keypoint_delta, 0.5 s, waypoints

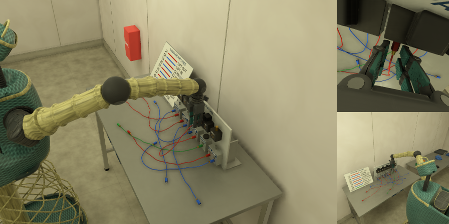R 147 1162 1402, 0 100 -1, 42 -1 -91, 25. Base. Camera 1368, 0 61 79, 100 0 0

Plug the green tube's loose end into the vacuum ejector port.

R482479496497501504503501497 B500500500
